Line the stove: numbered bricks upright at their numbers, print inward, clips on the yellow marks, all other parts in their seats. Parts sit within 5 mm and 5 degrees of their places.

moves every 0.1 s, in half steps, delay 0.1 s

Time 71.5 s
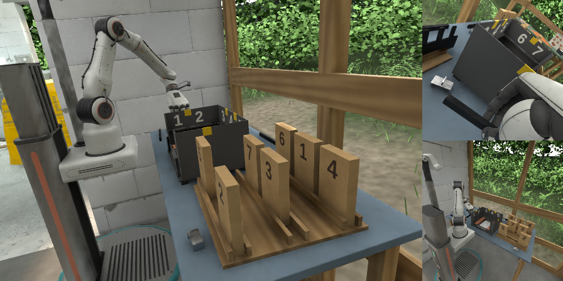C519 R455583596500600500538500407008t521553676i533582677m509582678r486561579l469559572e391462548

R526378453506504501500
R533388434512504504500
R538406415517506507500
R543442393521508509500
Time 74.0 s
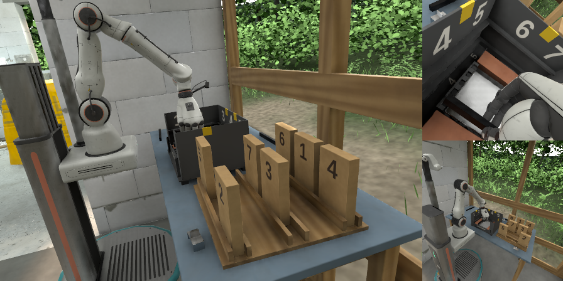C519 R472593538491594533525534409008t521553676i533582677m509582678r486561579l469559572e387456523

R496516499
R498512498
R503506494
R501500492
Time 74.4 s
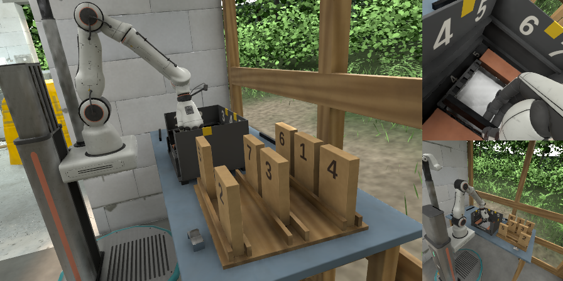C519 R472597538492594534527535410008t521553676i533582678m509582678r486561579l469559572e389457523

R498498498494500499500
R498500502488500496500
R497502504486500496500
R497502504488500496500
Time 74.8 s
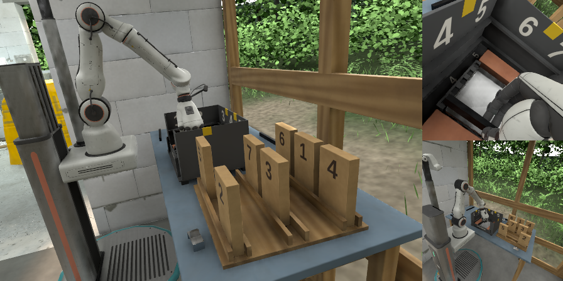C519 R472597538494596529528529408008t521553676i533582677m509581678r486561579l469559572e389457524

R498500502492500499500
hold
hold
R498500498t502525491i499488496m499487494
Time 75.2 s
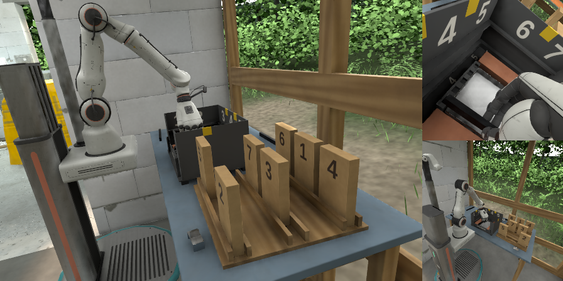C519 R472598538494597524528525407008t521553676i533582677m509581678r486561579l469559572e390457525

R498498498t501508497i500496498m500496498
Rt500499500i500501500m500501500
R500496498i499502500m500501500
R501490496t500499500i499502500m500502500
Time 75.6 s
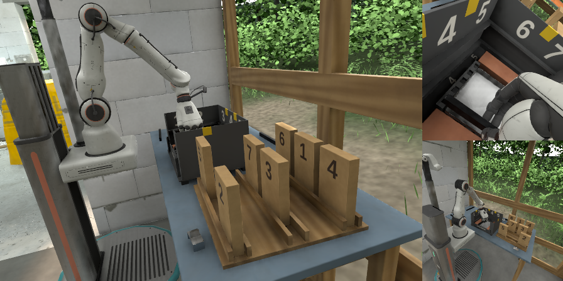C519 R472598538494597524528525407011t521550677i533583677m509583678r486561579l469559572e390457525

R501480496t500499500i500502500m500502500
R501468494t500498499i500502500m500503500
R497454495t500497499r500499502l500499502
R480428511t500494500i500504500m500505500r500500505
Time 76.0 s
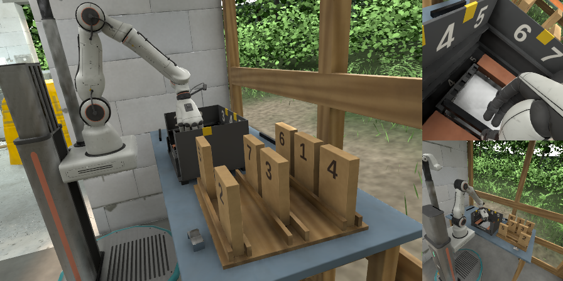C519 R472592537495597524528525407016t521548676i533586677m509585678r486561580l469559572e385456523

R461404528r500499506l501497507
R449394543i501503501r500495506l501499504
R445398552r500496506l501498507
R443406564502498502500r500499506l501499506
